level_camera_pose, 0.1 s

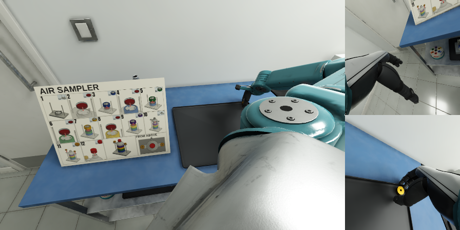R 398 485 566, 0 100 0, 44 -1 90, 36, tips 15 23 124, 22 77 126, 4 71 125. L -353 469 -58, 5 100 -4, 79 -6 -61, 96, tips 15 12 123, 21 -106 124, 4 -106 125. Base. Head -53 46. Camera 1361, 0 72 70, 100 0 0
R599621391500600500544499590036t500500500i500500500m500500500 L412617236505600496579494439096t500500500i500500500m500500500 B500500500 E500500

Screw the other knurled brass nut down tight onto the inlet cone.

R599621390500600500544500590021i499490498m500499500 L412617235
